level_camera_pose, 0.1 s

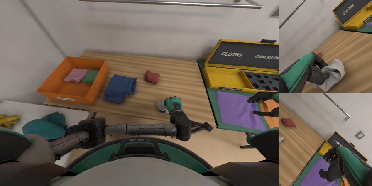R 505 374 173, 0 97 25, 0 -25 97, 35, tips 15 22 124, 21 72 126, 4 72 125, -12 72 122, -28 74 109. L 188 492 226, 4 95 30, -15 30 -94, 6, tips 15 -35 124, 21 -56 126, 4 -56 126, -13 -51 121, -27 -49 109. Base. Head 0 54. Camera 572, 0 84 54, 100 0 0
R626594293500597525500475597035t500500500i500500500m500500500r500500500l500500500 L547623306504595530485530406006t500500500i500500500m500500500r500500500l500500500 B500500500 E500500

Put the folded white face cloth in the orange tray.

Rm500501500l499499500 L547616310503596528485529405000t503473489i499517493m500507497r501503499
